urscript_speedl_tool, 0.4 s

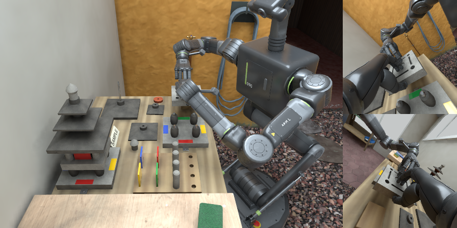R 72 574 1072, 1 90 -44, 1 -44 -90, 42, tips 15 16 125, 24 73 125, 6 72 125, -10 40 66, -22 39 60. L 73 574 974, -1 90 44, 2 44 -90, 41, tips 15 -16 125, 24 -72 126, 6 -73 125, -10 -40 66, -21 -39 59. Base. Camera 700, 0 56 83, 100 0 0

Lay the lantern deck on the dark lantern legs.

speedl(in_tool([-0.028, 0.183, 0.097, 0.00, 0.00, 0.00]), a=5) # right
rq_move(190) # right
set_thumb([-0.002, 0.003, -0.001]) # right
set_index([0.000, 0.000, 0.000]) # right
set_middle([0.000, 0.000, 0.000]) # right
set_ring([0.000, 0.000, 0.000]) # right
set_little([0.000, 0.000, 0.000]) # right
speedl(in_tool([-0.028, 0.194, -0.100, 0.00, 0.00, 0.00]), a=5) # left
rq_move(193) # left
set_thumb([0.000, 0.000, 0.000]) # left
set_index([0.000, 0.000, 0.000]) # left
set_middle([0.000, 0.000, 0.000]) # left
set_ring([0.000, 0.000, 0.000]) # left
set_little([0.000, 0.000, 0.000]) # left
set_base([0.000, 0.000, 0.000])
